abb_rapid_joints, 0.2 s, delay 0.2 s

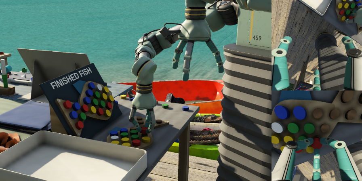R joints 48 52 -69 108 -149 103 49, 424 -287 49, -1 0 -100, -88 48 0, 23, tips 0 -19 146, 17 9 146, -17 10 146. L joints 100 13 -86 98 -119 117 -43, 453 -7 340, 0 0 -100, 0 -100 0, 142, tips 0 82 147, 71 -41 147, -71 -41 147. Torso joints 476. Base. Camera 1198 739 601, -56 -78 -30, -81 58 -1
T_ROB_R: MoveAbsJ [48.4,52.1,-69.2,107.9,-149.5,102.8,48.8], vmax, fine, tool0;
T_ROB_R: g_MoveTo 22.9;
T_ROB_R: Set_thumb [0.0,-19.1,145.9];
T_ROB_R: Set_index [16.7,9.3,145.8];
T_ROB_R: Set_middle [-17.5,10.0,145.6];
T_ROB_L: MoveAbsJ [100.2,12.7,-85.6,97.6,-118.6,117.1,-43.4], vmax, fine, tool0;
T_ROB_L: g_MoveTo 142.1;
T_ROB_L: Set_thumb [0.0,82.0,146.6];
T_ROB_L: Set_index [71.1,-41.0,146.5];
T_ROB_L: Set_middle [-71.1,-41.1,146.5];
Set_torso [476.3];
Set_base [0.0,0.0,0.0];

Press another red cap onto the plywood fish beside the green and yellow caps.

T_ROB_R: MoveAbsJ [47.1,51.7,-69.1,106.4,-149.6,101.0,48.6], vmax, fine, tool0;
T_ROB_R: g_MoveTo 7.9;
T_ROB_R: Set_thumb [0.0,3.9,133.5];
T_ROB_R: Set_index [-10.9,-8.0,125.8];
T_ROB_R: Set_middle [10.5,-6.0,126.3];
T_ROB_L: MoveAbsJ [100.2,12.7,-85.6,97.5,-118.6,117.0,-43.5], vmax, fine, tool0;
Set_base [0.0,-0.1,0.0];
